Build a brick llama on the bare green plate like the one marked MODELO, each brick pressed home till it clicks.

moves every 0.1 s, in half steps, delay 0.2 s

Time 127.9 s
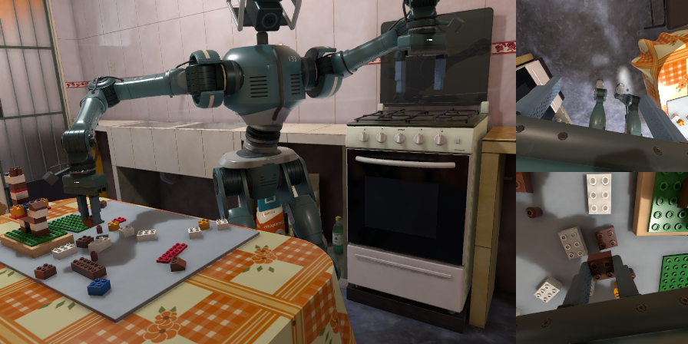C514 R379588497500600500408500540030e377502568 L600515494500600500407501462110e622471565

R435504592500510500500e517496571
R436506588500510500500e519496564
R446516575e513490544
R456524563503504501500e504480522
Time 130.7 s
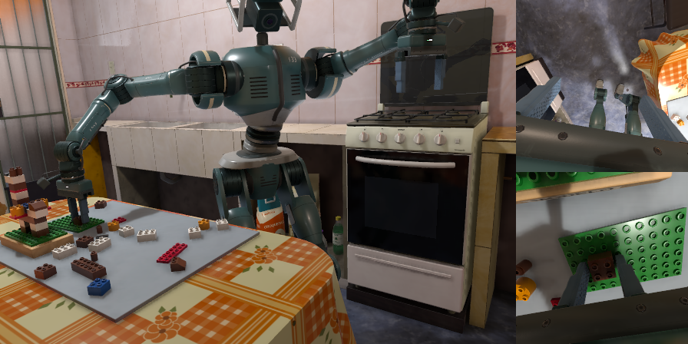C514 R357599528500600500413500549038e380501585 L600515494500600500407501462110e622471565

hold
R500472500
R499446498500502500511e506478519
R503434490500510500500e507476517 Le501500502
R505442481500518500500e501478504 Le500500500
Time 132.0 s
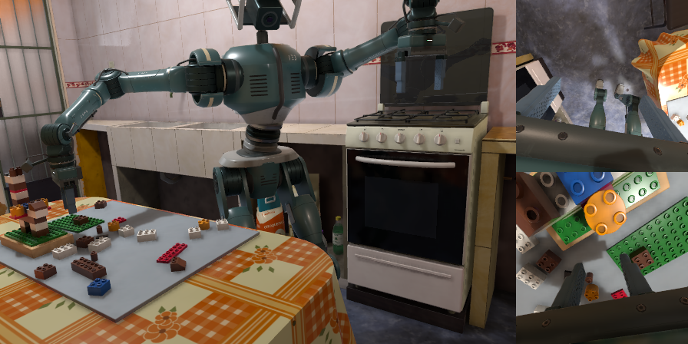C514 R361585506500600501444500583049e377498571 L600515494500600500407501462110e622471565

R517504429499536498500
R513506430498536501500
R514506428498536501500
R515506429500536500500
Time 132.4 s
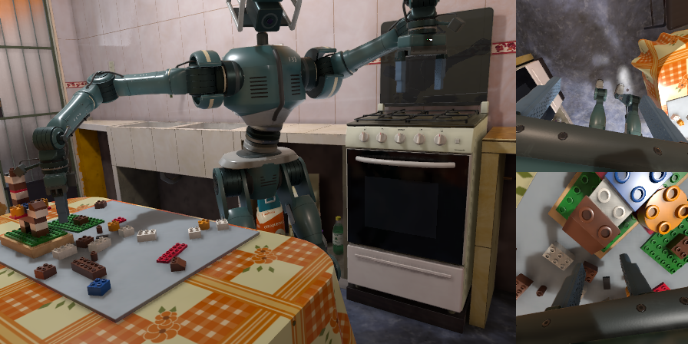C514 R365585490500600500469500595049e376499557 L600515494501600500407501462110e622471565

R515506429500536500500
R514506428498536501500
R514508428498536501500
R516508431500536500500
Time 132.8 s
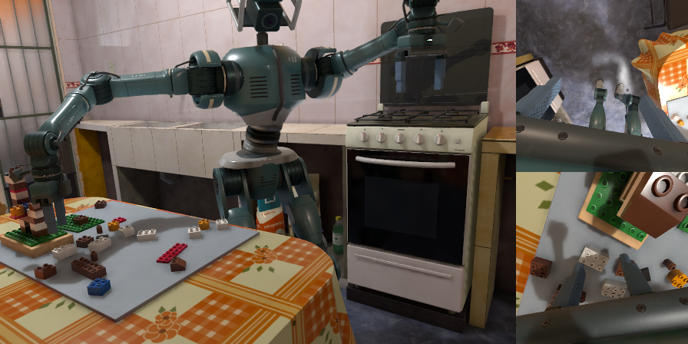C514 R368587475500600500495500600049e378500542 L600515494501600500407501462110e622471565

R515510429500536500500
R515510429498536501500
R515514429498536501500
R513516435500534500500
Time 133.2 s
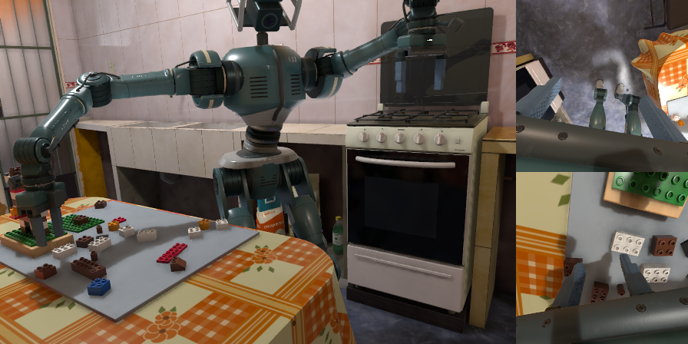C514 R371589460500600500522500598049e384501526 L600515494501600500407501462110e622471565

R510524449500526500500
R508528465498518501500e533510453
R504518483498510501500
R502504493
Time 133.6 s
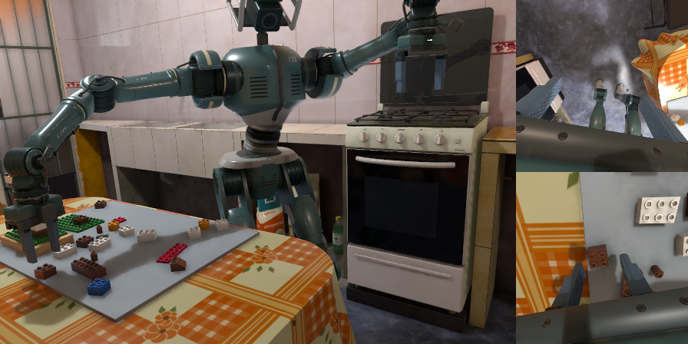C514 R374594449500600500541500591049e392504513 L600515494501600500407501462110e622471565

hold
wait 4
R498498501
hold
hold
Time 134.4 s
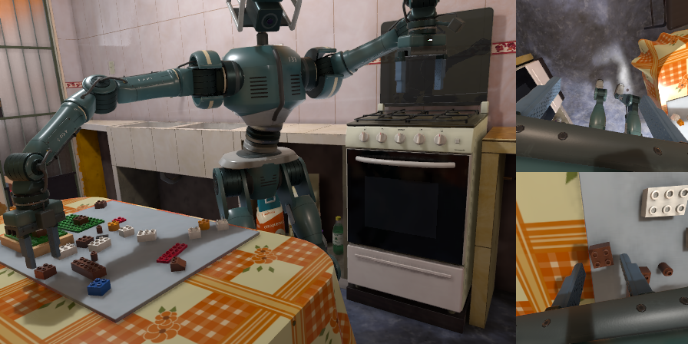C514 R374594448500600499543501590049e393504512 L600515494500600500407501462110e622471565

hold
R498516501
R494530502
R494534502
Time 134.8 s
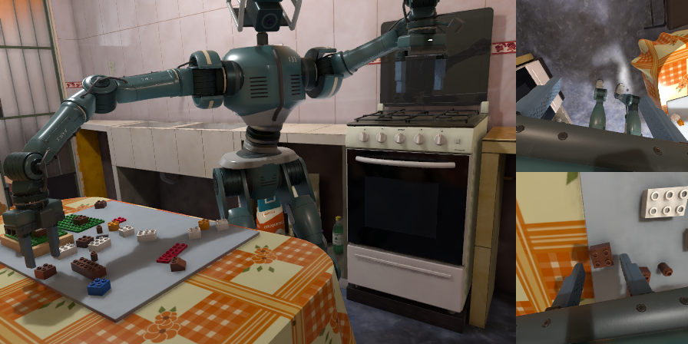C514 R373595448500600499543500590049e393504511 L600515494500600500407501462110e622471565

R498528501
R500516500
hold
hold
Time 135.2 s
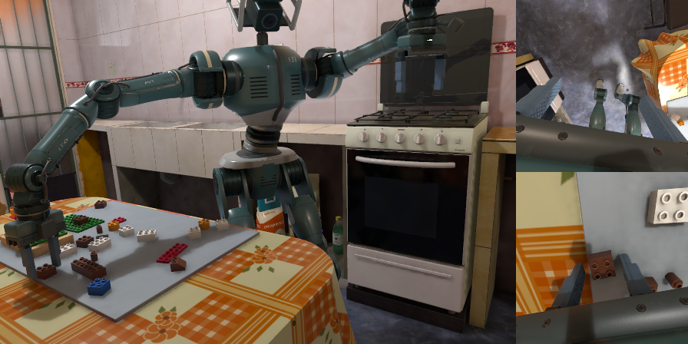C514 R373601448500600499543500590049e395508509 L600515494500600500407501462110e622471565

R500500500502500499460
R500500500502500499460
R500500500500500500460
R500500500500500500461
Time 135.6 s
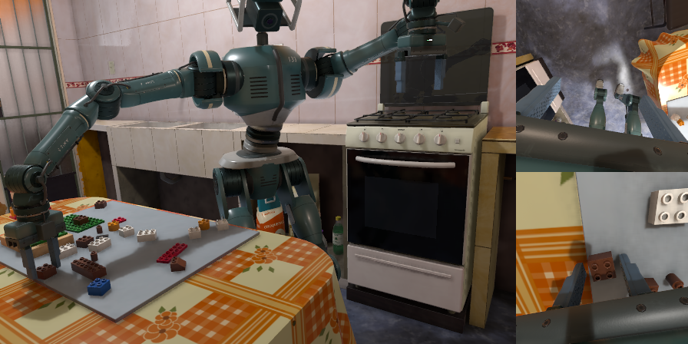C514 R373601448500600500543500590039e396508509 L600515494500600500407501462110e622471565

hold
hold
hold
hold
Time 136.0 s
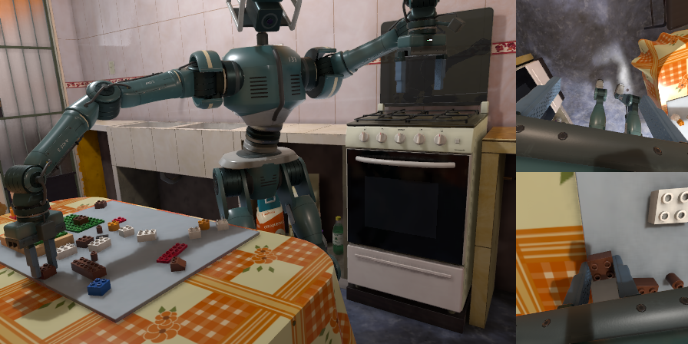C514 R373601448500600500543500590030e396508509 L600515494500600500407501462110e622471565

R499470503
R498438507
R495420530
R492422555500502500500
R487444581
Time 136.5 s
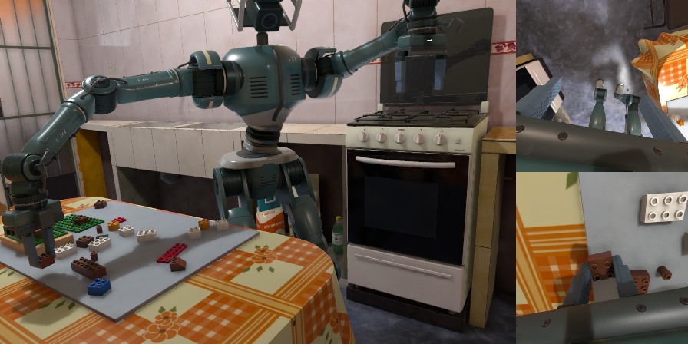C514 R372590451500600500543500590030e390502516 L600515494500600500407501462110e622471565

R486464600500502500500
R484478607
R484484607501502497500e475510617
R485486609501502497500
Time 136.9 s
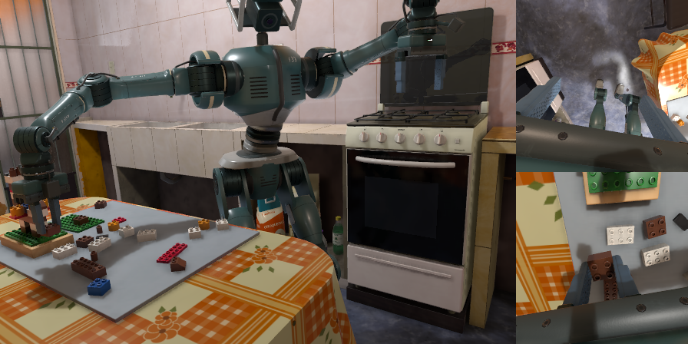C514 R369581471500600499544501590030e378501542 L600515494500600500407501462110e622471565

R483486610502502499500
R479488609502502499500e502496607
R474494609502502499500e509500598
R468502605502502499500e515500591
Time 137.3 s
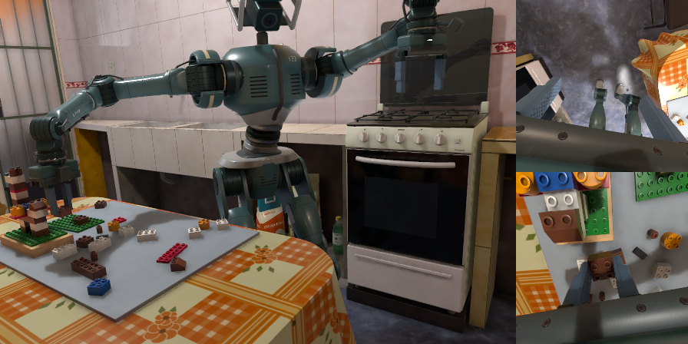C514 R365578494501600499545500589030e377502565 L600515494500600500407501462110e622472565

R463510603500502500500e519492585
R455520599500504500500e521496574
R450524595e522504560
R442534587502502499500e516512541
